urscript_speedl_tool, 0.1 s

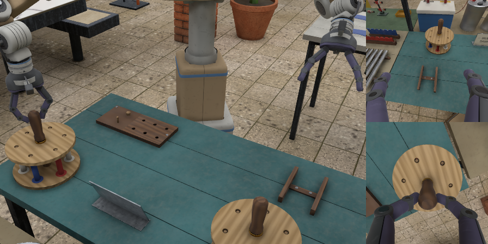R -420 584 878, 0 100 0, -89 0 -46, 24, tips 0 -19 145, 0 21 146. L 392 468 875, -29 62 -73, -93 0 37, 126, tips 0 74 146, 0 -74 147. Base. Camera 776, 0 57 82, 100 0 0

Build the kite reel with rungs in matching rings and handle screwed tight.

speedl(in_tool([-0.001, 0.001, 0.004, -0.03, -0.01, 1.82]), a=5) # right
rq_move(237) # right
set_thumb([0.000, 0.000, 0.000]) # right
set_index([0.000, 0.000, 0.000]) # right
speedl(in_tool([0.000, 0.000, 0.000, 0.00, 0.00, 0.00]), a=5) # left
rq_move(0) # left
set_thumb([0.000, 0.000, 0.000]) # left
set_index([0.000, 0.000, 0.000]) # left
set_base([0.000, 0.000, 0.00])
